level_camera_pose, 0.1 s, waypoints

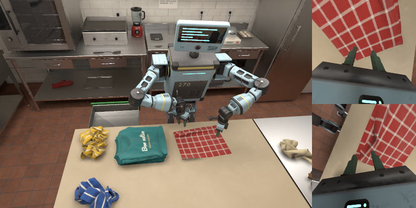R 231 1083 990, 19 98 -5, 76 -18 -63, 42. L 492 1089 909, 0 100 -2, 46 2 89, 42. Base. Camera 2004, 2 67 75, 100 -3 0
R558771497519598495576482437042 L623772477500600498546502589042 B500500500

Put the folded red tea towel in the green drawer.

R567772501513599497591487461045 L617773465500600499569501572045
